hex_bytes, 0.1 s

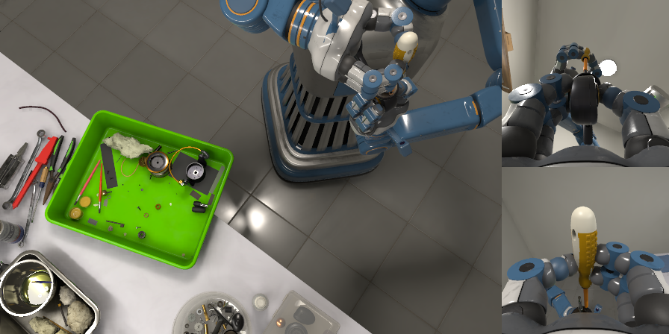R 189 437 287, 88 -7 -46, -43 25 -86, 12, tips 0 -18 107, 15 17 108, -15 16 108. L 217 580 308, -21 -97 -9, 85 -23 47, 22, tips 0 23 115, 15 -22 116, -15 -22 117. Camera 901, 0 95 31, 100 0 0

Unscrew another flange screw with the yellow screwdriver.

7FC8018068697FE7FAFFF8008008008008008008008008008098177FC7FD7F355DEFC800800800800800800800800800
